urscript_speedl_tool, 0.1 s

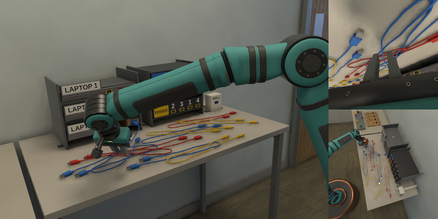R -171 418 882, 10 82 57, -98 0 18, 18. Camera 471, -1 30 96, 100 5 0

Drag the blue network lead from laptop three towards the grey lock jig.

speedl(in_tool([0.028, 0.002, 0.075, 0.03, 0.00, 0.02]), a=5)
rq_move(214)
